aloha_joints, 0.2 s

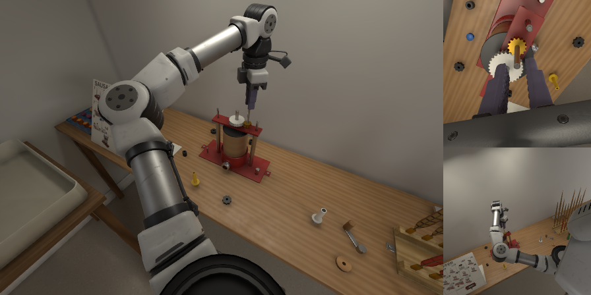R joints -36 109 77 83 72 104 28, 775 -85 303, 0 -1 -100, -98 -18 0, 20. Torso joints 603. Base. Camera 251 1 617, 71 1 -70, 1 -100 0
[-0.620, 1.897, 1.344, 1.452, 1.260, 1.818, 0.484, 0.18, 0.603, 0.000, 0.000, 0.000]

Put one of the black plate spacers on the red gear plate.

[-0.609, 1.923, 1.328, 1.416, 1.244, 1.846, 0.497, 0.35, 0.603, 0.000, 0.000, 0.000]
